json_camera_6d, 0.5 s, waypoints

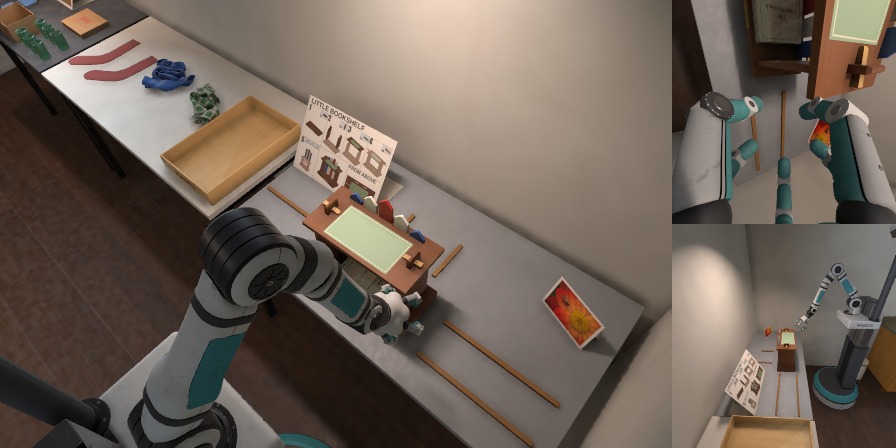R 162 224 1159, 45 18 87, 89 -11 -44, 77, tips 0 -52 147, 40 -13 147, 25 34 147, -26 36 147, -41 -13 147. Base. Camera 1365, -9 -60 -79
{"arm": {"position": [0.162, 0.224, 1.159], "rotation": [-0.013, -0.977, 0.213, 0.893, -0.107, -0.436], "gripper": 0.077, "thumb": [0.000, -0.052, 0.147], "index": [0.040, -0.013, 0.147], "middle": [0.025, 0.034, 0.147], "ring": [-0.026, 0.036, 0.147], "little": [-0.041, -0.013, 0.147]}, "base": [0.000, 0.000, 0.000]}

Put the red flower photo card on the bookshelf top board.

{"arm": {"position": [0.198, 0.234, 1.145], "rotation": [0.228, -0.942, 0.246, 0.876, 0.089, -0.473], "gripper": 0.058, "thumb": [0.000, -0.041, 0.147], "index": [0.037, -0.012, 0.147], "middle": [0.023, 0.031, 0.147], "ring": [-0.023, 0.031, 0.147], "little": [-0.037, -0.012, 0.147]}, "base": [0.000, 0.000, 0.000]}
